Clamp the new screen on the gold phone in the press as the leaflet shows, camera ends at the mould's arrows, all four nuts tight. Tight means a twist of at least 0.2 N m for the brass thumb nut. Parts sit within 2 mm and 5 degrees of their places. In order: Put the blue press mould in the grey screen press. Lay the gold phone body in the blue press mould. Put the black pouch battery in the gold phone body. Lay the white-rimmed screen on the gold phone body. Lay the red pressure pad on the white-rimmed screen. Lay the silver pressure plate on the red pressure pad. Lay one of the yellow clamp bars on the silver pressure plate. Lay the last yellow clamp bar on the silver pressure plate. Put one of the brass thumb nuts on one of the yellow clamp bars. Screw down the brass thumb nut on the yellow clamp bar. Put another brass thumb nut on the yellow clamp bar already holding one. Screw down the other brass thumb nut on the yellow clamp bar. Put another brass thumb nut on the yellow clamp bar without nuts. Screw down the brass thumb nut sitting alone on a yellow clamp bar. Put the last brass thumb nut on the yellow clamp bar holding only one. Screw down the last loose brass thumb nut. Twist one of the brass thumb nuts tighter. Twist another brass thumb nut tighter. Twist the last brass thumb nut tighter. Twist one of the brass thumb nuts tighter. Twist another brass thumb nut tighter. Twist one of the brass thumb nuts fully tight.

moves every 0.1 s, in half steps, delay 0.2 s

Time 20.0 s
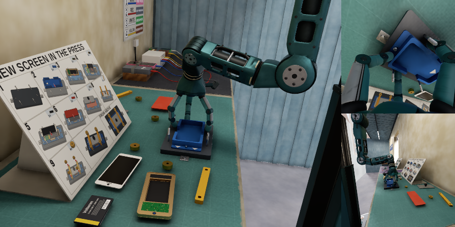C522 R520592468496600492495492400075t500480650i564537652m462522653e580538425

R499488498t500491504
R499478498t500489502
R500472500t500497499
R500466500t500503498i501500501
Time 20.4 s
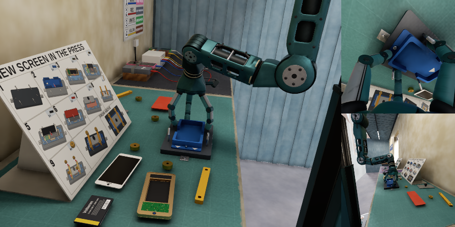C522 R520591468496600492495492400078t500476655i564537652m462522653e580538425

R500460500t500505498
R498462501t500504498m500500499
R498470501t500502499
R500482500
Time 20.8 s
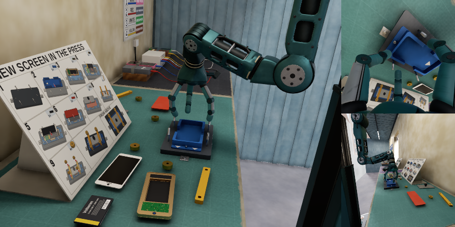C522 R520582468496600492495492400079t500475653i565537652m462522653e579538426

hold
hold
hold
Rt500513500i504502500m511494501
Rm508495503
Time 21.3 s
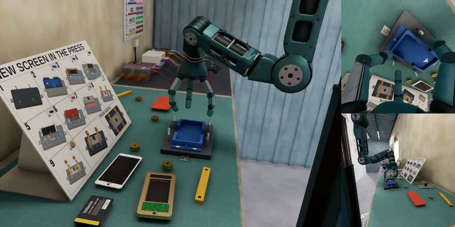C522 R520579468496600492495492400078t500476653i565537653m462522652e578538426

Ri504502500m508495503
Ri504503500m509495502
Ri505503500m511494501
Rm513493499
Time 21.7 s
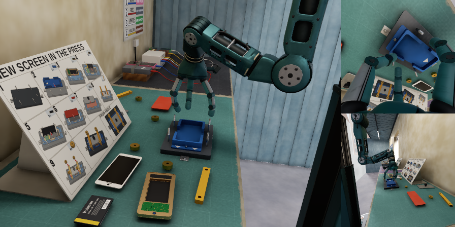C522 R520579468496600492495492400067t500489653i570540652m470517655e578538426

Rm514492497
Rm512493497
hold
hold
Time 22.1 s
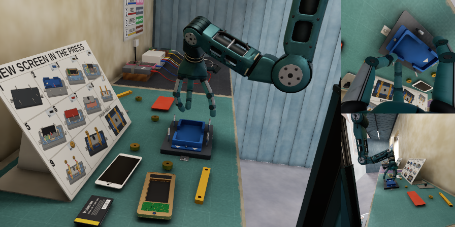C522 R520579468496600492495492400059t500489653i574543652m486508654e578538426

hold
R495494486502498499500
R488488469502494499500
R480494443502490499500
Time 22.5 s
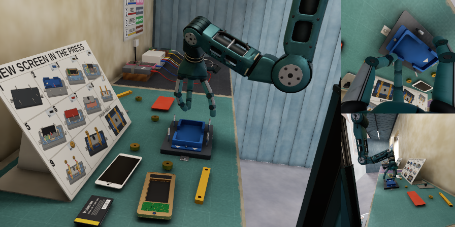C522 R520579468496600492495492400054t500489653i574543652m491505653e578538426

R473504419502486499500
R466510402502484499500
R463512391502482499500
R461514388502480499500
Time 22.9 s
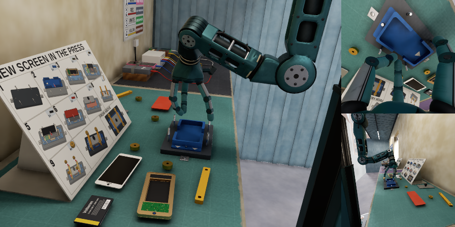C522 R515579453498600495503495400054t500489653i574543652m491505653e579538426

R460514387500480500500
R460514384500480500500
R460514384500480500500
R460514387500482500500
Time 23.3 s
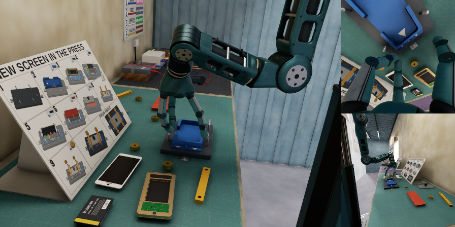C522 R506581429499600497518497402054t500489653i574543652m491505653e574538426

R460514387500482500500
R460514387500480500500
R462512390500480500500
R466512402502484499500
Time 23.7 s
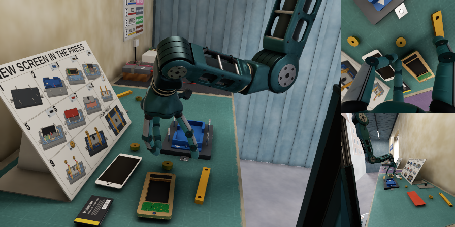C522 R498585404500600499532499405054t500489653i574543652m491505653e563536419

R473514419502486499500
R481516445500490500500
R488516469
R496510488498498501500
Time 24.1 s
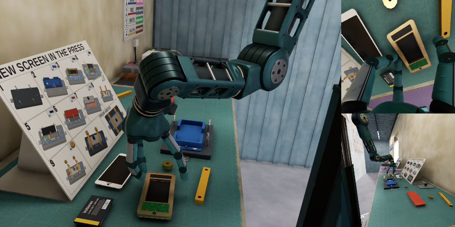C522 R491588384501600501543501410054t500489653i574543652m491505653e552532408

hold
hold
hold
R498510501
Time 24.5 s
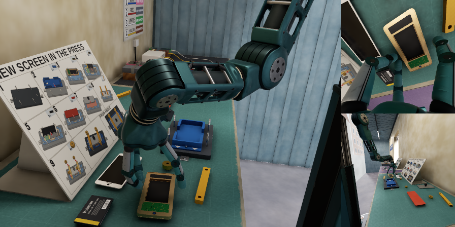C522 R490590381500600501544500410054t500489653i574543652m491505653e550531405

R497518502
R498520504498502501500
R500520503
R503518500
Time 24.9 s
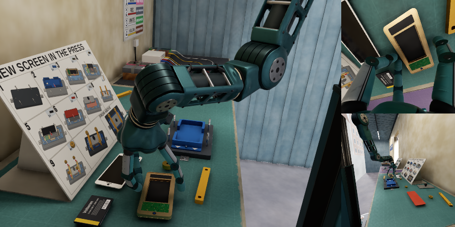C522 R490592381500600500544500410054t500489653i574543652m491505653e550531405

R504512499
hold
hold
hold
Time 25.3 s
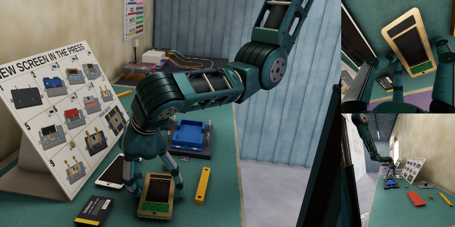C522 R491596382500600500544500410054t500489653i574543652m491505653e551531406

R500500500i497498500
hold
Ri496498500
Ri495497500
Ri494497500
Ri494496500
Ri493496500
Rt500501500i491495501m500500499
Ri488493501
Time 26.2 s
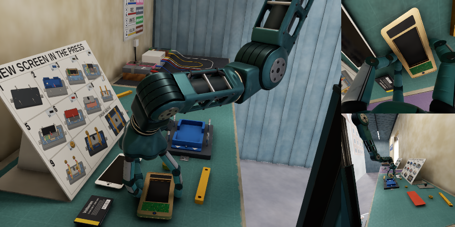C522 R491596381500600500544500410049t500489653i567538652m491505653e551531406

Rt500502500i485491502m501499498
Rt500503499i482490502m502499498
Rt500504498i480488502m503498498
R500498500
R500488500
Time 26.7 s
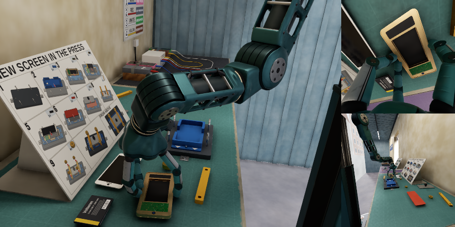C522 R491596381499600500544500410048t500489653i564537652m490506652e551531406

R501478502
R507466517499502498500
R516458537500506500500
R529462565500510500500
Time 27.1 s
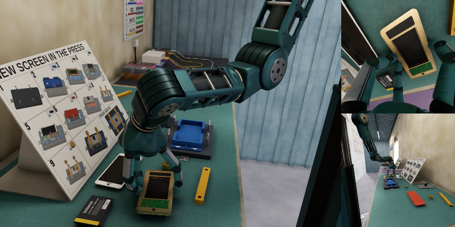C522 R491593382499600500544500410047t500489653i564537651m490506652e551531406

R539466587502514499500
R545470600502516499500
R546474604500518500500
R547476606500518500500
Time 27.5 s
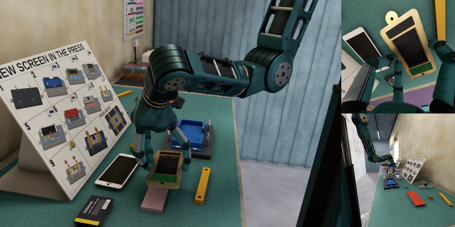C522 R496585395500600500537500407047t500489653i564537651m490506652e558535414

R547474606502518499500
R546474604502518499500
R546476604502516499500
R545476607502516499500
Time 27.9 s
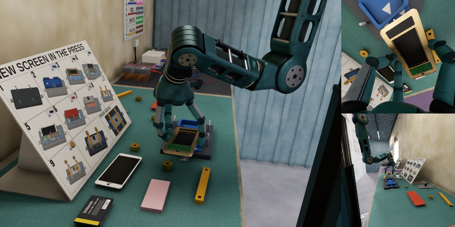C522 R507579418499600499524499403047t500489653i564537651m490506652e571538424

R545474607502518499500
R545474607503518498500
R544474606504516499500
R545474607503516500500
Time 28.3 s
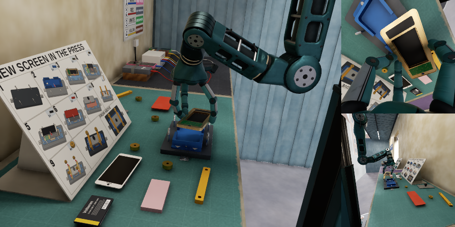C522 R517573441500600498511498401047t500489653i564537651m490506652e581538426

R547476606502518499500
R544476606502518499500
R543474604503516498500
R539476595503516498500
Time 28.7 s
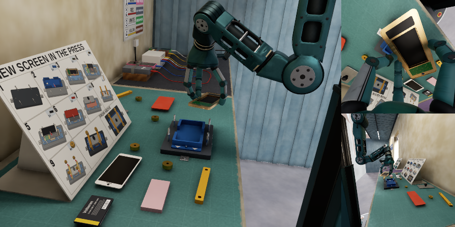C522 R528568465500600499498499400047t500489653i564537651m490506652e582538424

R532480580503514500500
R525486563503510500500
R518490546502506499500
R508494526
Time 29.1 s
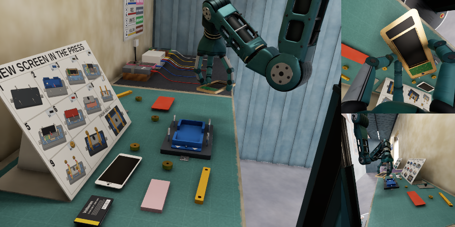C522 R536563483500600499488499401047t500489653i564537651m490506652e576538428

hold
hold
hold
R500498500 B500500503
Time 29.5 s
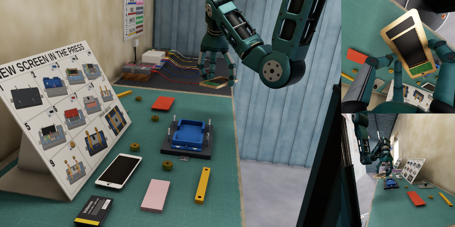C522 R539561491500600499484499401047t500489653i564537651m490506652e573538431

B500500513
B500500528
R499500498 B500500543
B500500555
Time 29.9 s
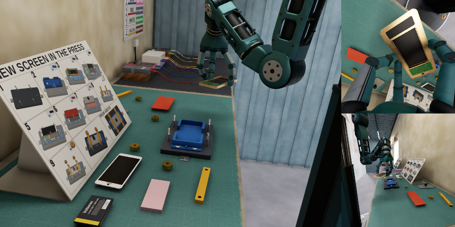C522 R538561490500600500485500401047t500489653i564537651m490506652e573538431

B500500564
B500500569
B500500571
B500500571
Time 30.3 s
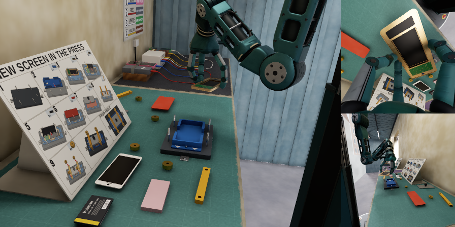C522 R529561482500600500498500400047t500489653i564537651m490506652e572538427

B500500568
B500500560
B500500551
B501500539
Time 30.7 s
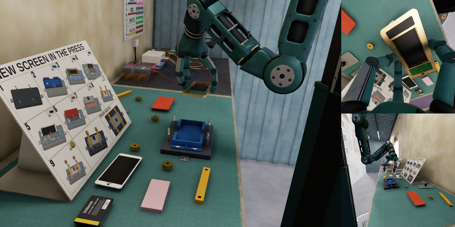C522 R517561464500600500522500403047t500489653i564537651m490506652e572538422

B501500525
B500500511
R500500502
hold
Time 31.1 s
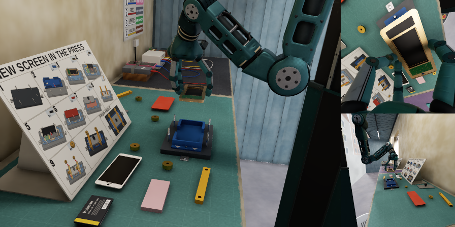C522 R513561453500600500534500406047t500489653i564537651m490506652e572538418

hold
hold
hold
R500502500
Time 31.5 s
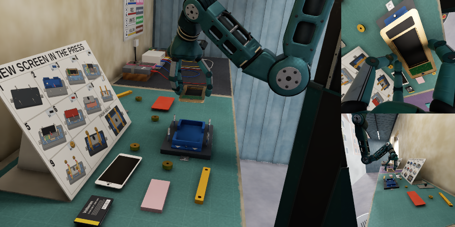C522 R513561453500600500535500406047t500489653i564537651m490506652e572538418

R500514500e500514500
R500530500e500532500
R500544500e502542500
R500552500e506542497
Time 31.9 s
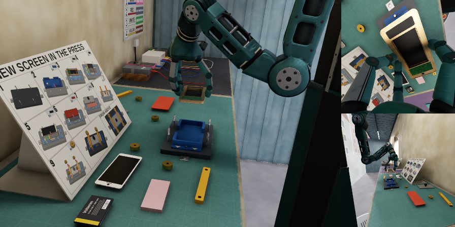C522 R513563453500600500535500406047t500489653i564537651m490506652e572539418

R500546500e504540500
R500540500e500540500
R500536500e498540500
R500534500e498540500
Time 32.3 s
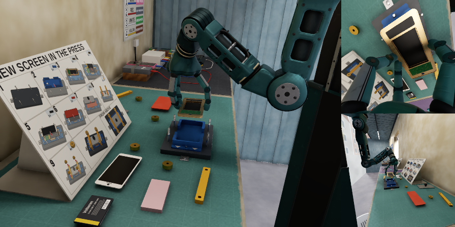C522 R513573453500600500535500406047t500489653i564537651m490506652e573548418

R500524500e492540503
R500510500
hold
R500500500
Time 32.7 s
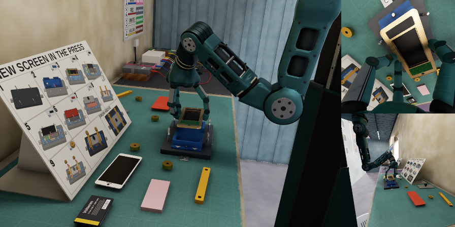C522 R513580453500600500535500406047t500489653i564537651m490506652e572557418

hold
hold
R500516498
R500530498
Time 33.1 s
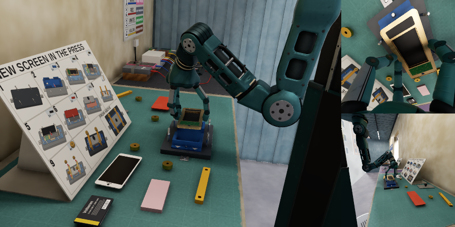C522 R513581453500600500535500406047t500489653i564537651m490506652e572557418

R500532498
R500528500
R500516500
hold
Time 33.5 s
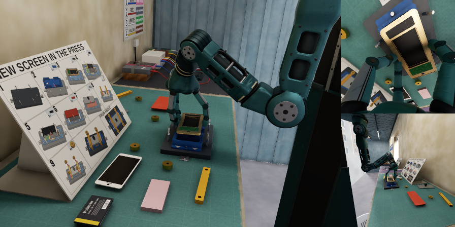C522 R513586453500600500535500406047t500489653i564537651m490506652e575557417

R500500500
hold
hold
R500502502504500496500
R500506504505502491500
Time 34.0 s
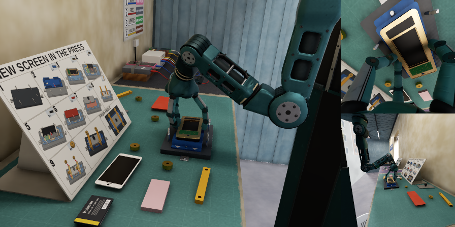C522 R513588453500600500535500406047t500489653i564537651m490506652e576557417

R500508502503500494500
R500508500
R498506498
R496504496t500501500i492495502m501499501
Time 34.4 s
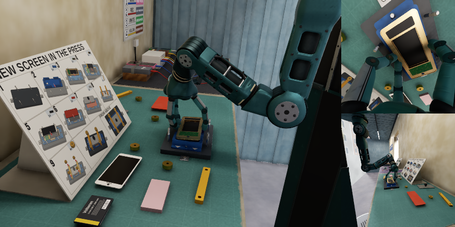C522 R513589454504600503535501406047t500489653i564537651m490506652e575557417

R498506498499500506500i487492502m502499501
R502508500497500512500t500501499i483490502m504498501
R504512502497502508500t500502498i480489502m504497499
R502514502m505497498
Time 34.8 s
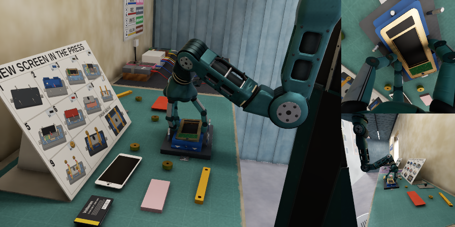C522 R512591453501600502535501406048t500489653i565537652m490506654e575557417

Rt500502498m505497496
hold
R502506502
hold
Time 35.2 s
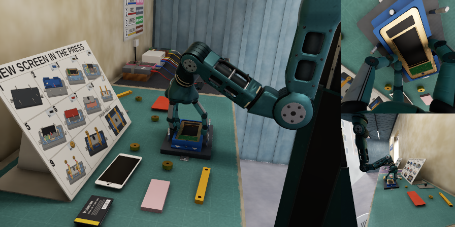C522 R512592453498600501534502406046t500491651i565537651m492505653e578557416

Rt500498503i502501502m499500500
Rt500497504i499500503
Rt500496505i497498504m499501500
Rt500494505i498499503
Rt500493504i501501502
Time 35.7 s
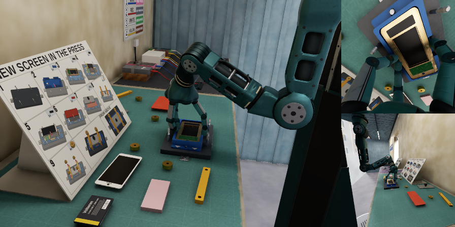C522 R512592453498600501534502406048t500491652i567539653m491505653e578557416

Rt500491502i506504499
hold
Rt500499498i504502497m501500500
Rt500499497
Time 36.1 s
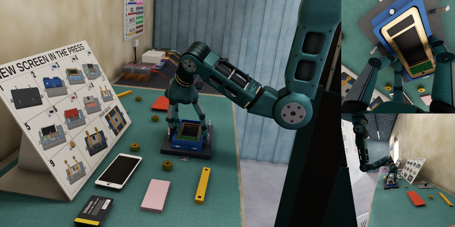C522 R512592453498600501534502406050t500491654i569540655m490506653e578557416

Rt500498497
R504502502500500500500t500496499m500500501
Rt500495502
Rt500494506
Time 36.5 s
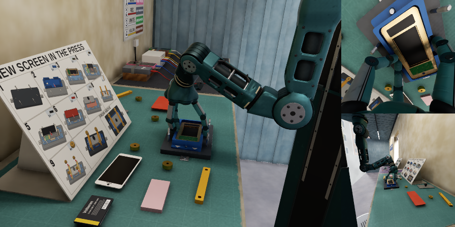C522 R512592453498600501534501406052t500491651i573542652m491505652e578557416

hold
R502498502t500499503m500500499
R502490504m499500499
R500476504m499501499
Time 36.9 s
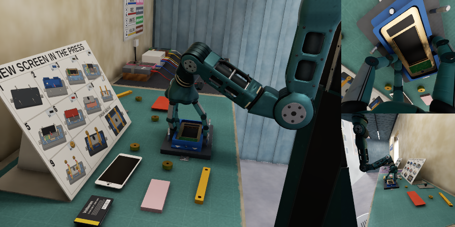C522 R512592453497600501534502406053t500490652i573542652m491505653e578557416

R496466498m499500500
R478460484t500500499
R457460468500500498500
R431474448
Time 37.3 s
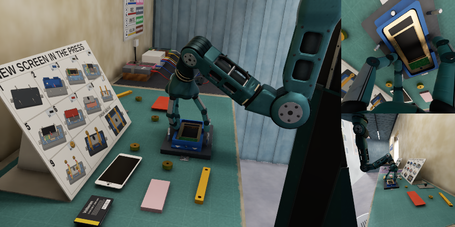C522 R512588454498600501534502406054t500489653i573542652m491505652e576557417

R412490434i500500501
R409500424
R412502418
R422504411498500500500
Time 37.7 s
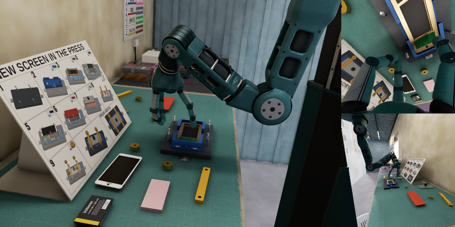C522 R501582445499600501534502406054t500490652i573542652m491505652e562556418

R429504406
R435502402
R440502397
R448504394498500500500
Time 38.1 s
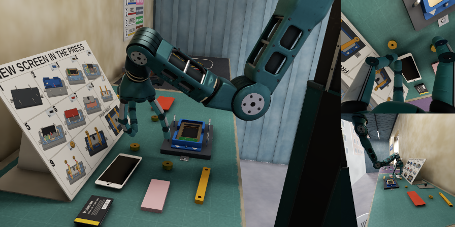C522 R480583423499600501534501406054t500490652i573542653m491505652e547551413

R456504392
R465502387
R473502384498500500500
R477502384
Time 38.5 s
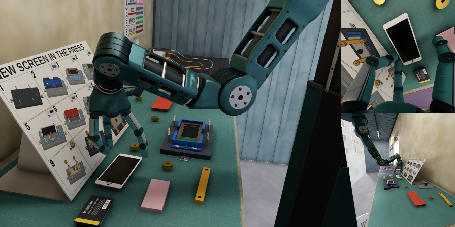C522 R469583400500600501534501406054t500490652i573542653m491505652e535544402

R480506389
R483514405
R487522425
R492528459
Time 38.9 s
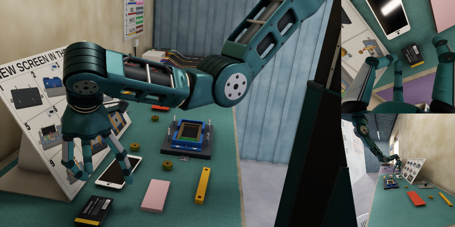C522 R464584377500600501534501406054t500490652i573542653m491505652e527535389

R497528488
R500518500
hold
hold
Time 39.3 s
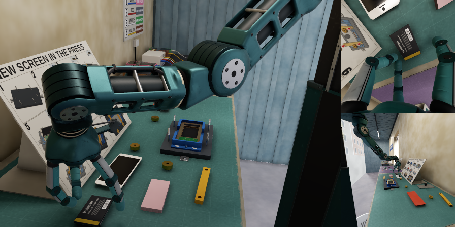C522 R462590364500600500534500406054t500490652i573542653m491505652e524528382

hold
Ri496498500
hold
Ri496498500
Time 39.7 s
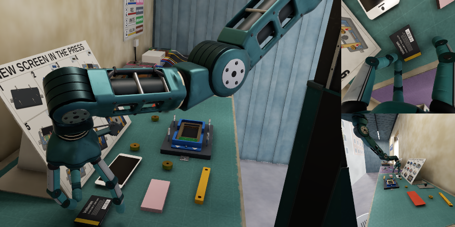C522 R462591364500600500534500406054t500490652i573542653m491505652e524528382

Ri495497500
Ri494497500
Ri494496500
Ri493496500
Ri494496499
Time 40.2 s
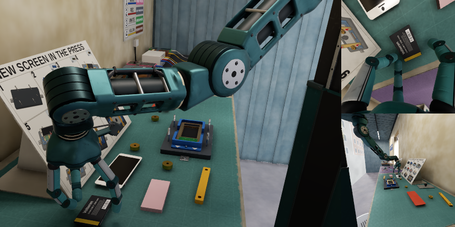C522 R462591364500600500534500406047t500490652i565537653m491505652e524528382

hold
hold
hold
R500512500500502498500
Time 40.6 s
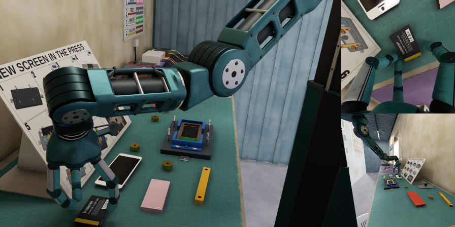C522 R462591364500600500534500406041t500490652i557533652m491505652e524528382

R502526498
R504528498
R504520498
R502510498
